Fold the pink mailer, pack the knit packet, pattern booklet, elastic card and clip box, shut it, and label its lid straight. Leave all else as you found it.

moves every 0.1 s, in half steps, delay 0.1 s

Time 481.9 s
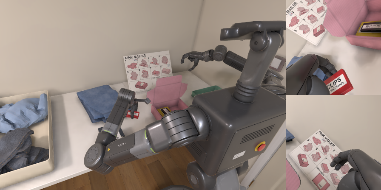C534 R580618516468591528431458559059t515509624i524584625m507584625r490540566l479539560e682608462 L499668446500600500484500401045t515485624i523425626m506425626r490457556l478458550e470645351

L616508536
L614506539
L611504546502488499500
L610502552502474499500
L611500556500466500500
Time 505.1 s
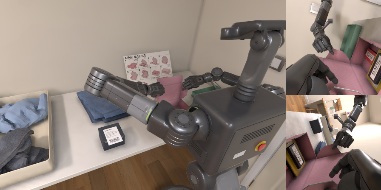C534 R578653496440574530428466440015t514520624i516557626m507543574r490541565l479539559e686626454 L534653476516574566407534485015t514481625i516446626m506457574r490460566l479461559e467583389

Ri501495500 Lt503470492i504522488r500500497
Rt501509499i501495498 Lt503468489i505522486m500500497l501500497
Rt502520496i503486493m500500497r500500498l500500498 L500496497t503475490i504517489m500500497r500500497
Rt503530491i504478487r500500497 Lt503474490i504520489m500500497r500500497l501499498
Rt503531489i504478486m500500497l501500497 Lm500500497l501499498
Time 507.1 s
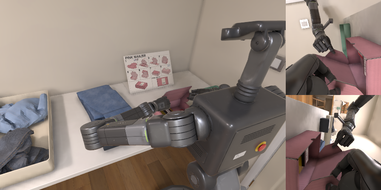C534 R584663484429545555432480429000t514530623i518543622m507544563r490542557l478542551e698632437 L541663464506545589402521496000t514469623i518456622m506455562r490457556l478458551e463630364

R503532483520498511500e491560445 L506536484521500509500
R500518490511498505500e494534470
Re496510491
hold
Li505524485
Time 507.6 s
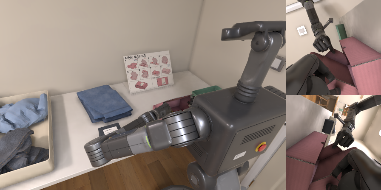C534 R585668481427532560434485427000t514530623i518543622m507544563r490543556l478542551e697643427 L542668461503532595401515498000t514469623i518456623m506455562r490457556l478458551e468641357

R496502498t504519494i503485491
R499502498t501506499i501495498
R503502500t500499500i500501500e500508493
R506502501t500499500i500501500e497510490
R508502501t500499500i499502500e498512487
R508500501t501498500i500502500e499508488
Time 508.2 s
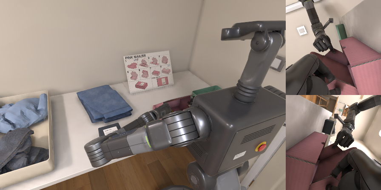C534 R586669481426532559434485426002t513528623i518545623m507544563r490543556l478542551e697644426 L542668461503532595401515498000t514469623i518456623m506455562r490457556l478458551e468641357

R512498496t501495500i499510500m500500502r500499502l500499501e503508483
R523490477t501492501i498521501m500499505r500499504l500499504e517498468
R534480461497502500500t501495501i497524501m500499504l500499503e529486455 Lt506476491i505525484
R539476462485506496500t501499501i498516502m500499507r500499506l501499505e538470461
R538478478473512492500t500503500i499504501l501500503
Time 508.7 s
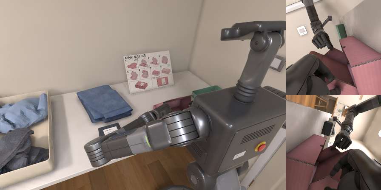C534 R591667477426533559434485427018t514521624i516565624m507543567r490542559l478540554e700644419 L542668461503532595401515498000t514468623i518456623m506455562r490457556l478458551e468641357

R535482495464516491500t500503500m500500506r500499505l500500503
R533484506463516489500t500502500m500500502r500499503l500500502
R530486511463516489500m500501502r500500502
R526488513464516491500r500500501
R520488515464518491500l501500501
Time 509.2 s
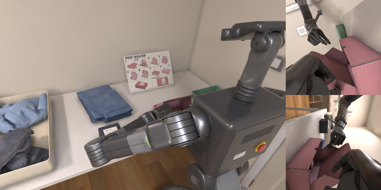C534 R600664475437554556424472441017t515524624i515570625m507543573r490540565l478540558e709630420 L542668461503532595401515498000t514469623i518456623m506455562r490457556l478458551e468641357

R517488520464518491500e511426536
R511486522464518491500
R507486527464518491500l500499501
R504486529466520490500
R502486533466520490500
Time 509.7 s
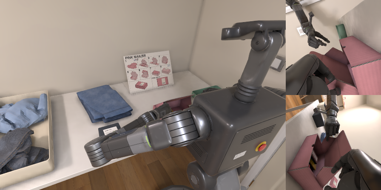C534 R605662479449574545415464462017t515524624i515570625m507544574r490540566l479540559e711614428 L542668461503532595401515498000t514469623i518456623m506455562r490457556l478458551e468641357

R499486533466520490500 Lt507476491i506525483
R497486534464520491500
R498484538464522491500
R496480540466522490500
R493474539467522489500
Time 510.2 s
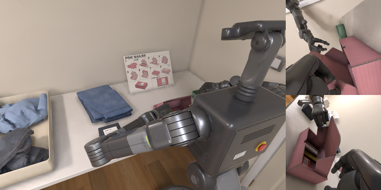C534 R606659487462588529407464488017t515524624i515570625m507544574r490540566l478539560e707613435 L542668461503532595401515498000t515469623i518456623m506455562r490457556l478458551e468641357

R488464538469522488500
R478448538474524484500
R473440534482524481500
R480456524490518485500
hold
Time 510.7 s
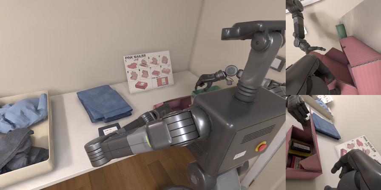C534 R603650496478597513404476513017t515524624i515570625m507544574r490540566l478539560e699618444 L542668461503532595401515498000t515469623i518456623m506455562r490457556l478458551e468641357

hold
hold
R499498498
hold
hold
R496498501
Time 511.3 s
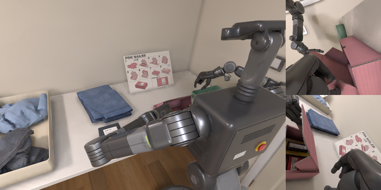C534 R602648497481597512404479517017t515524624i515570625m507544574r490540566l478539560e697618446 L542668461503532595401515498000t515469623i518456623m506455562r490457556l478458551e468641357

hold
hold
Lt508476492i506525483
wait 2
Rt500498501i500504501m499500502
Rt500483502i500521499m499503511r500501505l501500502
Rt498463497i501538494m497529536r498512532l500501518
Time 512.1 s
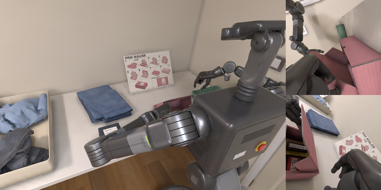C534 R602648497481597512404479517020t515523625i515572626m506544575r490540566l478539560e697618447 L542668461503532595401515498000t515469623i518456623m506455562r490457556l478458551e468641357

Rt499450487i504549485m497560538r495547548l496524542
Rt500458482i505539483m498574522r495577536l490564537
Rt500474485i505523487m500562499r498577508l490581508
Rt501490491r502542493l493560487
Rt501496496r503517493l500525484
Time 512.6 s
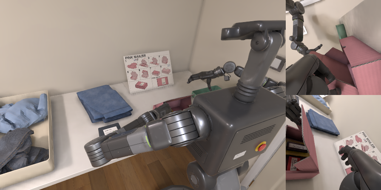C534 R602648497481597512404479517096t514466609i520628608m503623611r485619611l469609599e697619447 L542668461503532595401515498000t515469623i518456623m506455562r490457556l478458551e468641357

Rt501499498i501500500m500502500r501506497l501507492
R484496494497508495500t501503503i500495504m500495504r500499503l503499501
R455492485491518491500t500504504 Lt508476491i506526482
R432488477486526488500i500495504m500495504
R425486474485530486500t500504504i500496504m500496504r500498502
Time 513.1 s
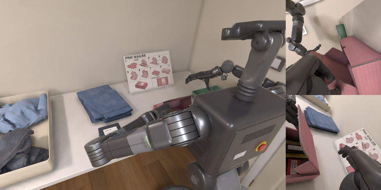C534 R597647495485598510405483525096t515467610i521625611m504625612r487624610l471619591e695620449 L542668461503532595401515498000t515469623i518457623m506455562r490457556l478458551e468641357

R428486475487532485500t500504503
R428486475487532485500t500503501i500499500m500499500
R427488476488532486500t500511506i500493503m500496501
R422492479489530488500t500501500i500498501m500499500
R417498480490528490500t500506504i500495503m500497502
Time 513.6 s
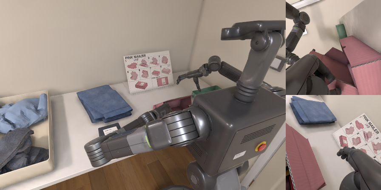C534 R580644489499600501413499550096t515476616i521619615m504621615r487623612l471618591e676624461 L542668461503532595401515498000t515469623i518456623m506455562r490457556l478458551e468641357

R412500484492526489500t500512505i500493503m500496502
R411502485493526490500t500516507i500491504m500495502
R409502486494526492500t500511504i500495502
R433512479495522493500t500486493i500509496m500505498
R468522472t500483492
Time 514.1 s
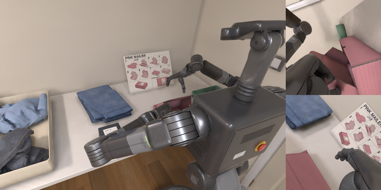C534 R559645484507600494427509568096t515490622i521611619m504616618r487623612l471618591e649626470 L542668461503532595401515498000t515469623i518456623m506455562r490457556l478458551e468641357

R496524473
R506514484
hold
hold
hold
hold
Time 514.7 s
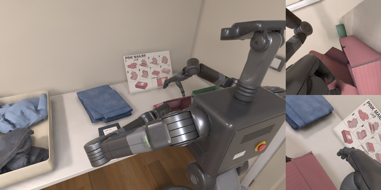C534 R557649480508599493429510570096t515473614i521621614m504622615r487623612l471618591e644628469 L542668461503532595401515498000t515469623i518457623m506455562r490457556l478458551e468641357

hold
R504500502
hold
Lt509477492i507527481
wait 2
L499504498t506483495i504520488
L497506495t502495499i501506497
L495506493t500501500i500499500
R502498499 L495506493t500501500i500499500
